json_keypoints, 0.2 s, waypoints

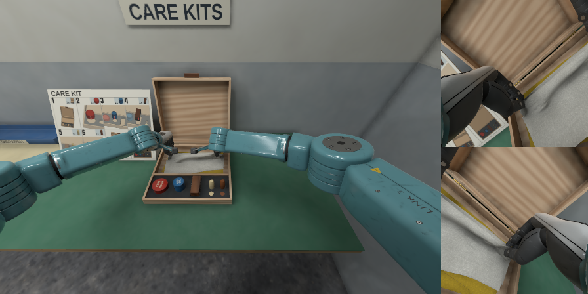R 660 13 857, 17 0 -99, 99 0 17, 0, tips 16 29 123, 21 44 123, 5 42 123. L 660 213 856, 17 0 -99, -99 0 -17, 0, tips 17 -31 124, 24 -43 123, 5 -38 120. Base. Head 0 43. Camera 164 0 1335, 74 0 -68, 0 -100 0
{"right": {"points": [639.4, 13.4, 974.8, 649.7, 13.4, 854.9, 669.5, 13.4, 858.2], "thumb": [16.1, 28.8, 123.3], "index": [20.9, 44.1, 123.4], "middle": [5.4, 41.8, 122.6]}, "left": {"points": [640.6, 212.8, 974.6, 650.6, 213.0, 854.6, 670.3, 213.0, 858.0], "thumb": [16.8, -30.8, 123.6], "index": [23.8, -42.8, 123.0], "middle": [5.0, -38.1, 120.4]}, "base": [0.0, 0.0, 0.000], "head": [-0.002, 0.744]}

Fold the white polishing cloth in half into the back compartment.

{"right": {"points": [652.5, 13.1, 957.2, 665.4, 13.0, 837.5, 685.1, 13.0, 841.3], "thumb": [17.6, 48.5, 117.1], "index": [19.4, 35.8, 119.4], "middle": [4.7, 36.0, 119.6]}, "left": {"points": [653.4, 213.0, 957.2, 666.1, 213.1, 837.5, 685.7, 213.1, 841.2], "thumb": [17.5, -49.9, 117.2], "index": [19.9, -36.6, 120.1], "middle": [4.6, -35.9, 118.9]}, "base": [-0.1, 0.1, 0.000], "head": [-0.003, 0.743]}
